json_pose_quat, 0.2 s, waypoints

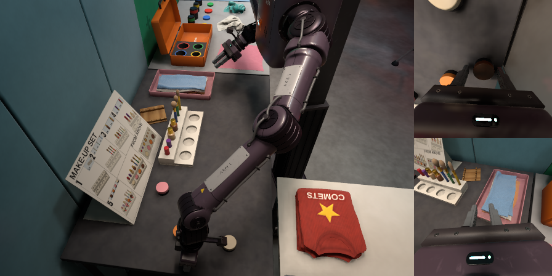R 258 -267 170, 81 14 -57, 17 -99 -1, 26. L 482 572 27, 13 -4 -99, 26 97 0, 64. Base. Camera 442 918 963, -7 -67 -74, -99 14 -3
{"right": {"position": [0.258, -0.267, 0.170], "rotation": [0.041, -0.883, -0.073, -0.462], "gripper": 0.026}, "left": {"position": [0.482, 0.572, 0.027], "rotation": [0.069, 0.129, 0.989, -0.009], "gripper": 0.064}, "base": [0.000, 0.000, 0.000]}

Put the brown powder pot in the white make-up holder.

{"left": {"position": [0.481, 0.572, 0.026], "gripper": 0.060}}
